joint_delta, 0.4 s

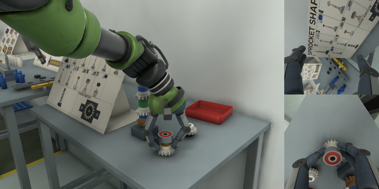R joints -4 -25 95 -41 -58 -98, 302 -262 31, 0 3 -100, -51 86 3, 28, tips 0 -21 145, 12 23 147, -12 23 147. L joints 0 -24 132 0 -104 0, 403 220 263, 69 0 -72, -72 0 -69, 126, tips 0 75 145, 12 -74 147, -12 -74 147. Torso joints 821. Base. Camera -205 -493 350, 82 48 -32, 49 -87 -4

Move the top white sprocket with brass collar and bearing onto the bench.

R503505483497513507486t500517492i500485494m500483493 B500500500
